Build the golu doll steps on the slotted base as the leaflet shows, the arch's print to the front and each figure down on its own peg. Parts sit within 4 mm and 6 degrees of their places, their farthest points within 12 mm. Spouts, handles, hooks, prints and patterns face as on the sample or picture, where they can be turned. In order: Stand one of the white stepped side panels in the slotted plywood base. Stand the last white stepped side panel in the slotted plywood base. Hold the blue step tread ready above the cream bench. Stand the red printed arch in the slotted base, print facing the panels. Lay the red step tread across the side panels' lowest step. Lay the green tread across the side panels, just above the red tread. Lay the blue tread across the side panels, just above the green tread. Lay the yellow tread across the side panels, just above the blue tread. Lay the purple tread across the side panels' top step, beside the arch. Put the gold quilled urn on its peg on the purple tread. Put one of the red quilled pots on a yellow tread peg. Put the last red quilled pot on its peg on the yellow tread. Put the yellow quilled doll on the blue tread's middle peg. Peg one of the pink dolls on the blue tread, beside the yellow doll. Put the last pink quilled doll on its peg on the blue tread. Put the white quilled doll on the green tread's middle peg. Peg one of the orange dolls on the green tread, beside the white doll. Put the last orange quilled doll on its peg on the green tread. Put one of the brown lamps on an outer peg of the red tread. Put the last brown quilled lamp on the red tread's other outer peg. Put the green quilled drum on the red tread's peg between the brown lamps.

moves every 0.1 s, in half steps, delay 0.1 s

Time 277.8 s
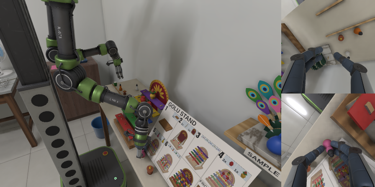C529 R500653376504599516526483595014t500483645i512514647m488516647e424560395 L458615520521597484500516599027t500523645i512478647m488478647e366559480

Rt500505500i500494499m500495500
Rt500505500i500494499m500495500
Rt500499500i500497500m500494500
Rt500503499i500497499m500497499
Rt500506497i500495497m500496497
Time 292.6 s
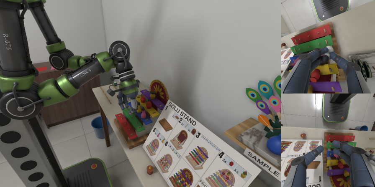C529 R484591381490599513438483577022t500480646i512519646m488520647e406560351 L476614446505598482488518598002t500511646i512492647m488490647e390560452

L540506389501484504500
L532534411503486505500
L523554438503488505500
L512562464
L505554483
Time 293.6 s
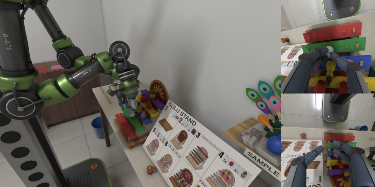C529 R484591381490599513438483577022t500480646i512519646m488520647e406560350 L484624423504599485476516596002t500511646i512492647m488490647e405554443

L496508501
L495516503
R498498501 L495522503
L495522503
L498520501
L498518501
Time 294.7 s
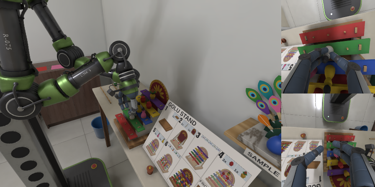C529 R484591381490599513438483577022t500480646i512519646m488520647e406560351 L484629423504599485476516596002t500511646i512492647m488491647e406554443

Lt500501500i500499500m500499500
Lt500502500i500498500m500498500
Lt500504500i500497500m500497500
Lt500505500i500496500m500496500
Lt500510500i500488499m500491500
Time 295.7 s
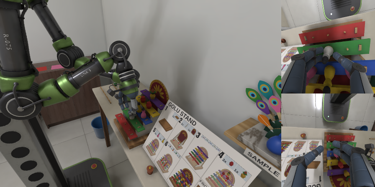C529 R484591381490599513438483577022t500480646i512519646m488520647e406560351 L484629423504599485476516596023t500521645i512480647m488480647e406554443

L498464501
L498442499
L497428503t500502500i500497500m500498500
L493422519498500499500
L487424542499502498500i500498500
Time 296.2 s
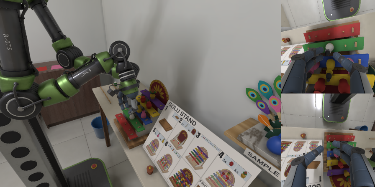C529 R484591381490599513438483577022t500480646i512519646m488520647e406560351 L484620423505599485476516596025t500522645i512479647m488480647e405554443

L479440577497502495500
L471458608497504495500
L465476631497504495500
L462488641
L459498644499502498500
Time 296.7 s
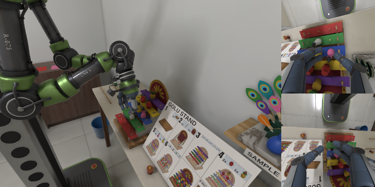C529 R484591381490599513438483577022t500480646i512519646m488520647e406560351 L480610441507598482478519596027t500523645i512478647m488478647e396558450

L459504644
L460510642501500498500
L458512642
L458514642
L456516641
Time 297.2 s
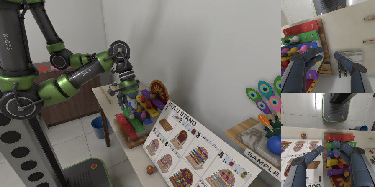C529 R484591381490599513438483577022t500480646i512519646m488520647e406560351 L472612471508598481479520596027t500523645i512478647m488478647e386561457

L456518641502500501500
L456520641
L458522640503498503500
L456526639
L459528638
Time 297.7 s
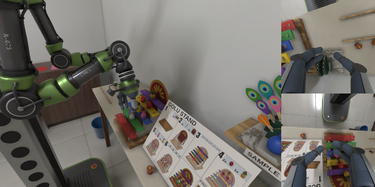C529 R484591381490599513438483577022t500480646i512519646m488520647e406560351 L464616499507598481478520596027t500523645i512478647m488478647e383561461

L457532638503498503500
L457534638
L457538638503498503500
L458546634503498503500
L460554628
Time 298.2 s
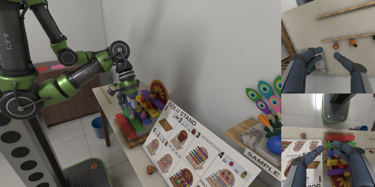C529 R484591381490599513438483577022t500480646i512519646m488520647e406560351 L455623528506598482477519596027t500523645i512478647m488478647e387560468

L463568616503498503500
L467576599
L477574569
L488560538502498501500
L494538515
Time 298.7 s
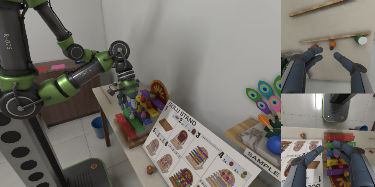C529 R484591381490599513438483577022t500480646i512519646m488520647e406560350 L449637549504598483476518595027t500523645i512478647m488478647e393556480

L497518503
hold
hold
hold
L503508497
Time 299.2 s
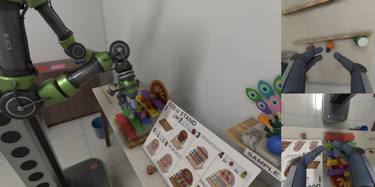C529 R484591381490599513438483577022t500480646i512519646m488520647e406560350 L448641550504599484475517595027t500523645i512478647m488478647e395555482

L505518497
L505534497
L502544499
L499550498
L499548498
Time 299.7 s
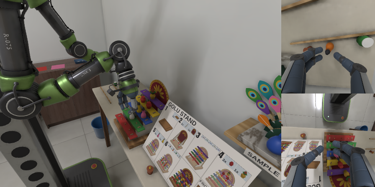C529 R484591381490599513438483577022t500480646i512519646m488520647e406560350 L449646550504599484475517595027t500523645i512478647m488478647e397554484

L499538498
L499528498
L499516498
L499508498
hold
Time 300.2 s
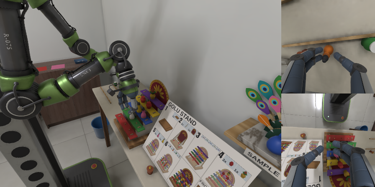C529 R484591381490599513438483577022t500480646i512519646m488520647e406560350 L449653550504599484475517595027t500523645i512478647m488478647e400551488

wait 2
Lt500496500i500505500m500505500
Lt500495500m500506500
Lt500495500i500505500m500506500
Lt500495500i500505500m500506500
Lt500495500i500505500m500506500
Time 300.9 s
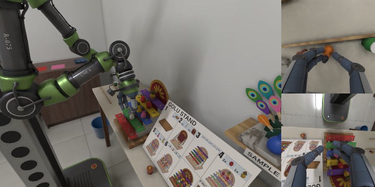C529 R484591381490599513438483577022t500480646i512519646m488520647e406560350 L449654550504599484475517595018t500518645i512483647m488483647e400551488

Lt500495500i500505500m500506500
Lt500495500i500506500m500506500
Lt500495500i500506500m500506500
Lt500499499i500502499m500502499
Lt500496498i500504498m500504498
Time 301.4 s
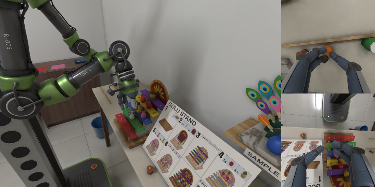C529 R484591381490599513438483577022t500480646i512519646m488520647e406560350 L449653550504599484475517595006t500513646i512488648m488491648e400551488

Lt500492497i500506497m500506497
Lt500491496i500507497m500507497
L498496499
L499484498
L499470498t500494498i500508497
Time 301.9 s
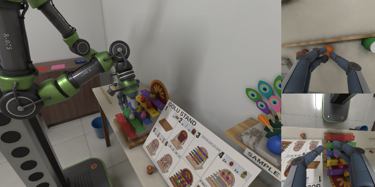C529 R484591381490599513438483577022t500480646i512519646m488520647e406560350 L449653550504599484475517595003t500511644i512488647m488492647e400551488

L499446496
L501426488
L508410463
L515404436500502500500
L521410406
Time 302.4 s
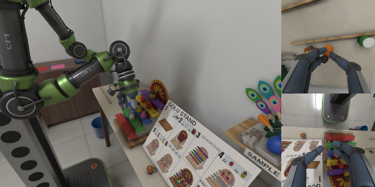C529 R484591381490599513438483577022t500480646i512519646m488520647e406560350 L450643548504599484475517595003t500511645i512488647m488493646e395555482

L526418389
L529430375
L533438370499500498500
L533446368
L532452366
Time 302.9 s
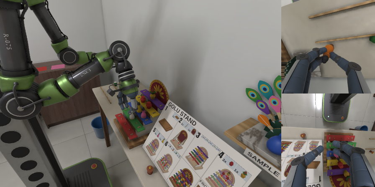C529 R484591381490599513438483577022t500480646i512519646m488520647e406560350 L455627527504599485476516596003t500511645i512488647m488493646e387560468

L532456366
L532460364498502499500
L535464362
L533468360
L533472360
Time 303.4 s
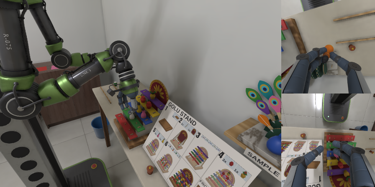C529 R484591381490599513438483577022t500480646i512519646m488520647e406560351 L462618500505599485477516596003t500511645i512488647m488493646e383561461

L533474360
L533478360
L533482360
L533488360
L534494358i500509496m500505498
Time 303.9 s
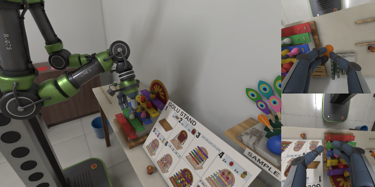C529 R484591381490599513438483577022t500480646i512519646m488520647e406560351 L469613472505599484477516596003t500511645i512488647m488493646e384561457

L533506360
L532516364499498502500
L526538381
L520554402
L513560437
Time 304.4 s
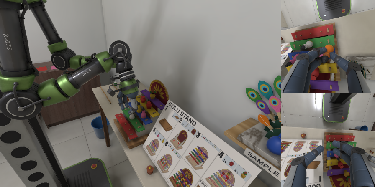C529 R484591381490599513438483577022t500480646i512519646m488520647e406560351 L476615444504599485476516596002t500511645i512489647m488493646e393559451

L505554466
L499536487
hold
hold
L498500499
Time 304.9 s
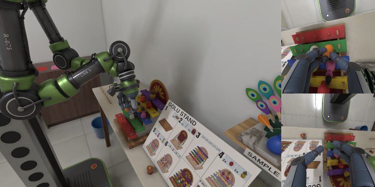C529 R484591381490599513438483577022t500480646i512519646m488520647e406560351 L478624435504599484476516596002t500511645i512489647m488493646e396558449

hold
hold
L502506501
L504514501
L503520503
L501520502
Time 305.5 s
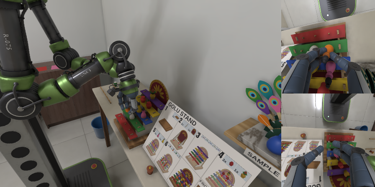C529 R484591381490599513438483577022t500480646i512519646m488520647e406560351 L478626435504599484476516596002t500511645i512489647m488493646e397558449

L499518502
L498516499
L498510499
L498506499
hold
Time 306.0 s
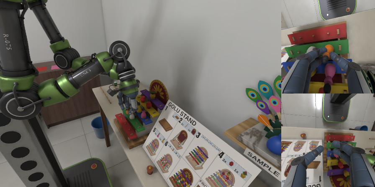C529 R484591381490599513438483577022t500480646i512519646m488520647e406560351 L479629435504599484476516596002t500511645i512489647m488493646e398557448

hold
Lt500496499i500507497m500503499
Lt500499500i500502499m500501500
Lt500501500i500499500m500499500
Lt500502500i500498500m500498500
Lt500503500i500497500m500496500
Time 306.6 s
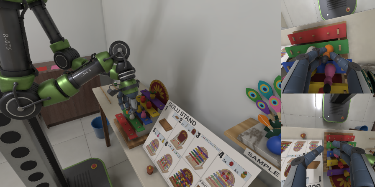C529 R484591381490599513438483577022t500480646i512519646m488520647e406560351 L479629436504599484476516596004t500511645i512488647m488493647e398557448

Lt500504500i500496500m500495500
Lt500509500i500492500m500490500
Lt500509500i500494499m500491500
Lt500504500i500497499
hold
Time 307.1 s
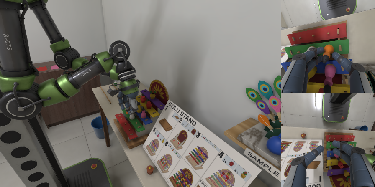C529 R485591381490599513438483577022t500480646i512519646m488520647e406560351 L479630435504599484476516596021t500520645i512481647m488484646e398557448

R499500498t500497500i500503500m500502500 L498496501
R506504487500504500500 L498486501
R517510469500508500500 L498470501
R534520443500516500500 L498452501
R548530420500522500500 L498436499
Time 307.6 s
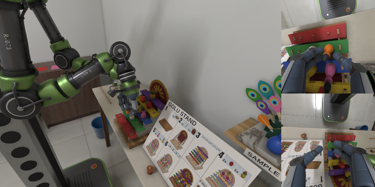C529 R486592379490599513440483578027t500477646i512522646m488521647e406560351 L479628436504599484476516596023t500521645i512480646m488481646e398558448

R560538400500528500500 L498424501
R567542388499530498500 L497418505499500498500
R571544382499532498500 L493426517497504495500
R571546380499532498500 L488442528496506493500
R571548380498534499500 L479474546496506493500
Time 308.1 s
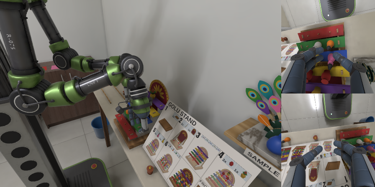C529 R498600360492598516455482587028t500477646i512522646m488522647e410561358 L479614436506599484476517596023t500521645i512480646m488481646e396558449

R571550382498532499500 L470506558
R571552382498532499500 L459534568500500500500
R568556384499532498500 L453548566503496505500
R568560386499532498500 L458546557504494507500
R567566388498532499500 L466538543504494507500
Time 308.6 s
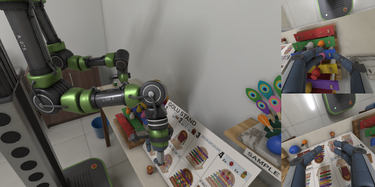C529 R512610336495598517476482595028t500477646i512522646m488522647e426562359 L473614447507598482478519596023t500521645i512480646m488481646e387560453

R566574393496530499500 L479522523
R562584401496528499500
R551594416499522498500
R540600434499518498500
R524588459498512499500
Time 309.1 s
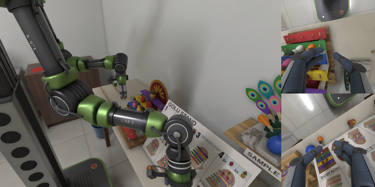C529 R526626315499598518495482598028t500477646i512522646m488522647e444559352 L469619453504599484475517595023t500521645i512480646m488481646e385561454

R512570478
R504542493
R501520498499502498500
hold
hold
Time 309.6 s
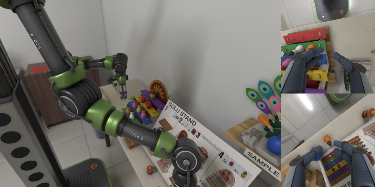C529 R529640309500599517501483599028t500477646i512522646m488522647e452557348 L469619453504599484475517595023t500521645i512480646m488481646e384561454

hold
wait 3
R497496503 L495498503
hold
hold
hold
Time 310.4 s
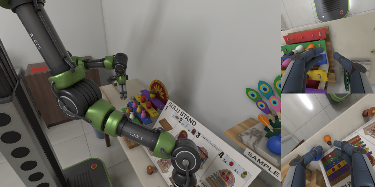C529 R529640310501599517501483599028t500477646i512522646m488522647e452557348 L469619453504599484475517595023t500521645i512480646m488481646e384561454

L498500501
hold
R498500501
R498506506
R499516510
R499530510499498502500
R498542508
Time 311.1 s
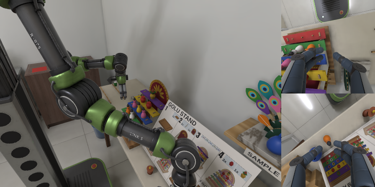C529 R529641310501599517501483599028t500477646i512522646m488522647e452557348 L469619453504599484475517595023t500521645i512480646m488481646e384561454

R498550506
R497552503
R498544501
R498532499
R498518501
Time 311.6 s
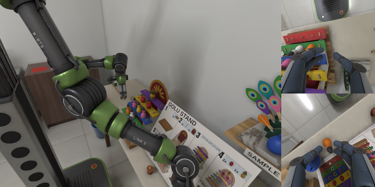C529 R530651311499599517500483599028t500477646i512522646m488522647e457555347 L469619453504599484475517595023t500521645i512480646m488481646e384561454

R498508501
hold
hold
hold
Rt500505500i500496500m500496500
Rm500495500
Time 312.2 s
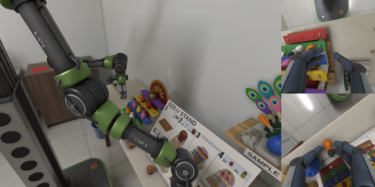C529 R530653311500599517500483599028t500477646i512522646m488522647e458554346 L469619453504599484475517595023t500521645i512480646m488481646e384561454

Rt500506500i500496500m500495500
Rt500506500i500496500m500495500
Rt500506500i500496500m500495500
Rt500506500i500496500m500495500
Rt500506500i500496500m500495500
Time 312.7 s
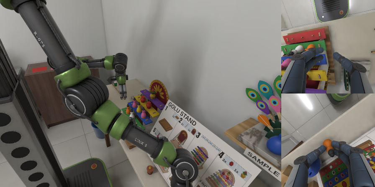C529 R530653311500599517500483599011t500486646i512516646m488514647e458554346 L469619453504599484475517595023t500521645i512480646m488481646e384561454

Rt500506500i500496500m500495500
Rt500500499i500498500m500499499
Rt500504498i500498499m500496498
R498496501t500506496i500496498m500495497
R498484499t500506497m500495498
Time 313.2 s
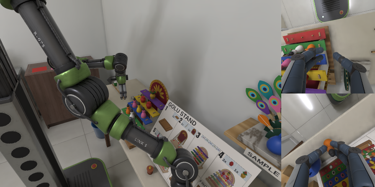C529 R530653311500599517500483599006t500489645i512513647m488512647e458554346 L469619453504599484475517595023t500521645i512480646m488481646e384561454

R498466501
R495442505t500505499i500495498m500496499
R493422512500498500500t500504499m500497499
R482406535500494500500
R476400560500488500500t500505498i500494498
